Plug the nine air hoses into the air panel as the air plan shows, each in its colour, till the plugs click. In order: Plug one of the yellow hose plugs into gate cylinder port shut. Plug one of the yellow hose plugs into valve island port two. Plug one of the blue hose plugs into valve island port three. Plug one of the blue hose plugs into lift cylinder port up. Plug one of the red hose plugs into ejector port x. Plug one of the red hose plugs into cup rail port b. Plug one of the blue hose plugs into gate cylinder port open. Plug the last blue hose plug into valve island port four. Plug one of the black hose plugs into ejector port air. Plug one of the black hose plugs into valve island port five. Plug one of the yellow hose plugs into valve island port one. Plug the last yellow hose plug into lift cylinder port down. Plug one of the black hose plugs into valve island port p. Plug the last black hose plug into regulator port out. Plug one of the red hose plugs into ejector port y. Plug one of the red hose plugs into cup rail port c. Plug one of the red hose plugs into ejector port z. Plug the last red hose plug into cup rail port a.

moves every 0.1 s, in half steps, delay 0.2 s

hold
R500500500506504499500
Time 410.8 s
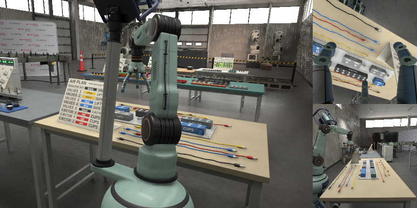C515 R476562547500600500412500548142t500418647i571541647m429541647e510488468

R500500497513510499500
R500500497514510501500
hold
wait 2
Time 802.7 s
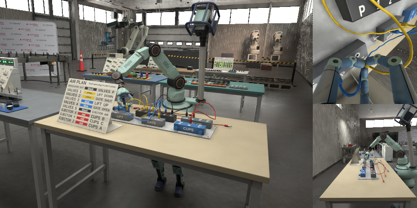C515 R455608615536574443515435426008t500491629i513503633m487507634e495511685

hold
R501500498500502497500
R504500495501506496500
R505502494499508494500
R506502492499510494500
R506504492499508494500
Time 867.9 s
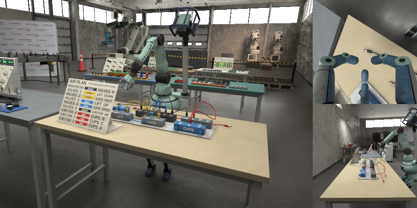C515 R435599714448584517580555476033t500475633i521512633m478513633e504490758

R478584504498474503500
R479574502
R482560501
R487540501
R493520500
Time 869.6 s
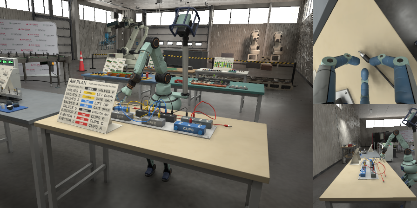C515 R427623715447585501585553499022t500480631i516509631m484509631e493497748

R493506503500490493500t500499501
R493506503500490493500m497502502
R493506503500490493500i502501501
R493506503500490493500
R496506502
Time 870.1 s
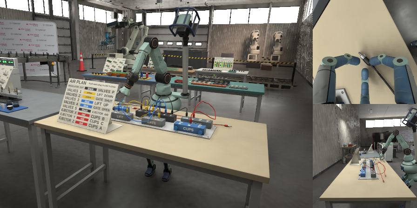C515 R425625715453588496588547508026t500479633i518511633m482511633e490497749

R498508499
R500510500
R500510500
hold
R500502500
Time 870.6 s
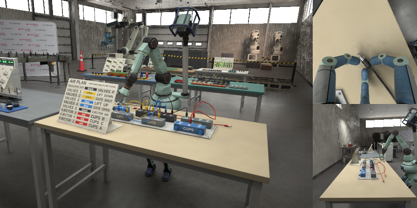C515 R424627715454589495588546510026t500479633i518511633m482511633e489498748

hold
hold
R500500503t500505500i496497500m504497500
R499500504
Rt500505500i495497500m504497500
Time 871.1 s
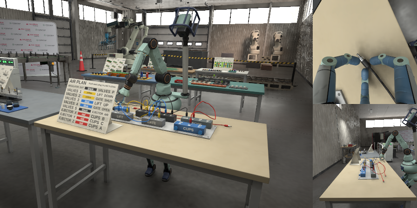C515 R424628716454589495588546510025t500480633i518510633m482510633e488498748

Rt500504500i495497500m505497500
Rt500504500i495498500m505498500
Rt500504500i499500500m501500500
Rt500504500m500501499
Rt500504500
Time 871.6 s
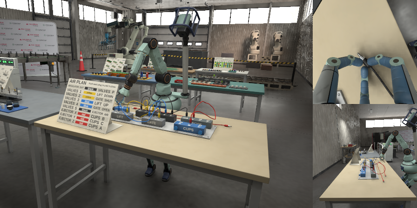C515 R424628716454589495588546510013t500487633i514507634m486507634e489498748

Rt500505500
Rt500505500
Rt500505500
Rt500500499i497498498m503499498
Rt500500499i496498497m504498498
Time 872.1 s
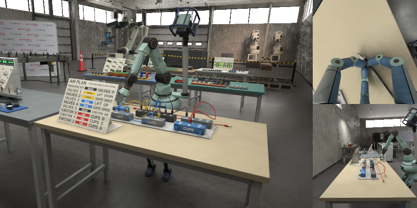C515 R424627716454589495588546510009t500494632i514508634m486508633e489498748

R500502500t500496500i498499498m502499499
R500498500t500490501i502502499m498502500
R500498500t500486501i505504500m496504500
Rm495504500
R500502500500500503500
R500504500498500506500m498501500
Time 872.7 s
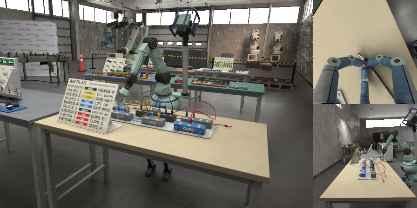C515 R424627716454589495588546510020t500482633i516509632m484509632e489498748

R500504500499500509500
R500502500500500507500
R501502498500500507500
R501504498499500509500
hold
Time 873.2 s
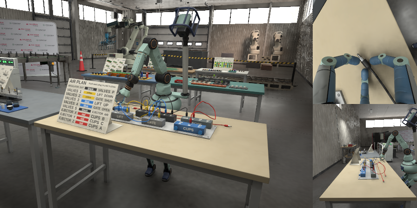C515 R424628716449586495586551509027t500479633i518511633m481511633e489499747

R500504500
R500504500
R500500500
hold
hold
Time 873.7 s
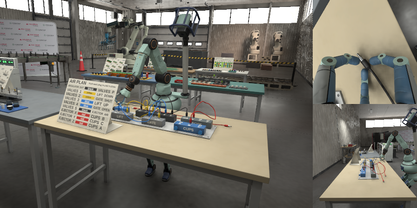C515 R424629716447584494584554509026t500479633i518510632m481510632e489499746

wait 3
Rt500504500i497499500m503499500
R500500500500506500500t500506500i496498500m504498500
R498500499500514500500i496498500m504498500
R498500499500520500500t500504500i496497500m504498500
R498500499500520500500t500504500i496497500m504498500
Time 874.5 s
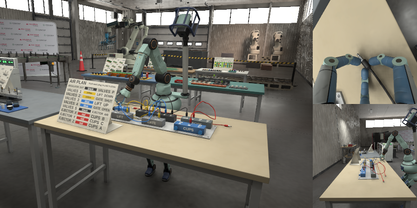C515 R424629716446584497584554505018t500484633i515509633m484509632e489499746

R498502499500514500500t500498500i496497500m504498500
Ri500500499m502499500
Rt500501499i497499497m502499498
Rt500505498i494498496m505498496
Ri493497496m506498496
